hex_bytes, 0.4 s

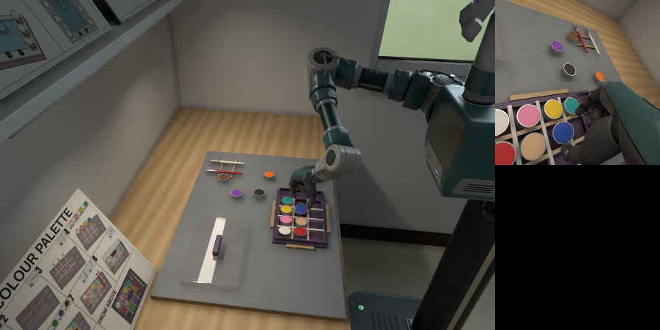R 169 718 851, 0 100 0, -61 0 79, 29, tips 15 16 125, 15 77 125, 6 44 74, -10 40 66, -22 39 60. Base. Camera 798, 1 57 82, 100 -1 0

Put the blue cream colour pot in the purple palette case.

7F380E92D800800800C2C7FE8488008007C0800800800800800800800800800800800800800
